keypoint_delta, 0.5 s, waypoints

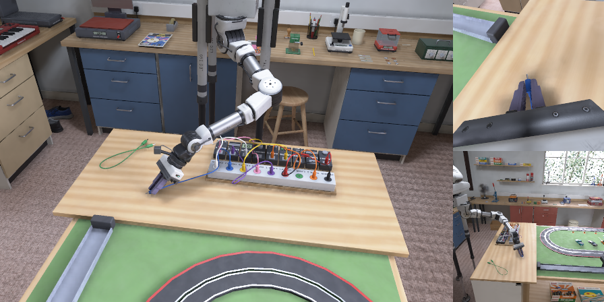R -243 875 969, -62 71 -34, -49 0 87, 12. Base. Camera 890, 1 58 81, 100 -2 0

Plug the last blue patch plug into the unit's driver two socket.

R543351503515537577542538561 B500500500
